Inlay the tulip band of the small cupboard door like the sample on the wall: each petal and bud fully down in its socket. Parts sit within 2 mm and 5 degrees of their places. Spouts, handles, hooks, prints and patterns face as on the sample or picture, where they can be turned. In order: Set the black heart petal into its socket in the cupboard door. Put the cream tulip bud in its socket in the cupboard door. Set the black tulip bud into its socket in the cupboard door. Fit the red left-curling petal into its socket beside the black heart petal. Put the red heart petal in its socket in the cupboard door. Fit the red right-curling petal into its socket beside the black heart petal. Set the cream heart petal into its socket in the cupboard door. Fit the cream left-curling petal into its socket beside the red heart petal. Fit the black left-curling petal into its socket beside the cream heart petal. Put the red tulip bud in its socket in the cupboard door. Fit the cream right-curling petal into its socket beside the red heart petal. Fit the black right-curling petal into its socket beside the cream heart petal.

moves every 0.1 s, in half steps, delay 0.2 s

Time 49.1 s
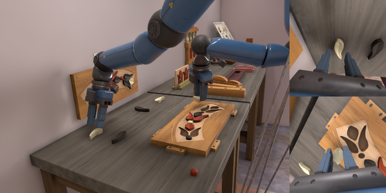C517 R559576481509595528539523411030e630528442 L452583441478594473578500437039e517501402

R533504488499472474500
R531504489497476476500
R527504491496480478500
R521504494496484482500
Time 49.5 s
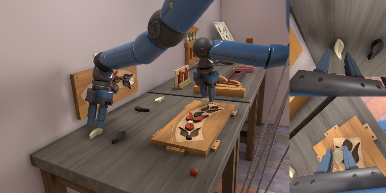C517 R567577479521593532561513422030e632528442 L452583441478594473578500437039e517501402

R515504494496488486500
R513504494497490488500
R510504497499494492500
R504502500500496496500
